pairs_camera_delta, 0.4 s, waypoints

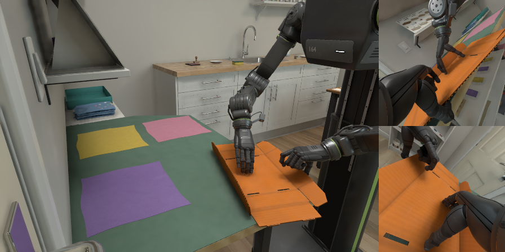R 195 125 815, 1 92 38, -1 38 -92, 81, tips 13 -10 103, 18 89 104, 3 89 105, -10 90 102, -24 88 86. L 315 140 747, -42 83 37, 90 42 8, 29, tips 14 -10 92, 14 -67 91, 6 -37 63, -8 -33 56, -18 -33 50. Base. Camera 435, -1 -93 -37

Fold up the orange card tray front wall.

R: position x=+1 y=+7 z=+5 rotation rx=+2.2 ry=+0.0 rz=-0.5 thumb thumb_x=+0 thumb_y=+0 thumb_z=+0 index index_x=+0 index_y=+0 index_z=+0 middle middle_x=+1 middle_y=+4 middle_z=+1 ring ring_x=+0 ring_y=+0 ring_z=+0 little little_x=+0 little_y=+0 little_z=+0 | L: position x=-17 y=-14 z=-9 rotation rx=-0.3 ry=+0.7 rz=-1.6 grip=-5 thumb thumb_x=-1 thumb_y=-4 thumb_z=-3 index index_x=+0 index_y=+0 index_z=+0 middle middle_x=+0 middle_y=+0 middle_z=+0 ring ring_x=+0 ring_y=+0 ring_z=-1 little little_x=+0 little_y=+0 little_z=+0 | base forward=+0 left=+0 turn_left=+0.0
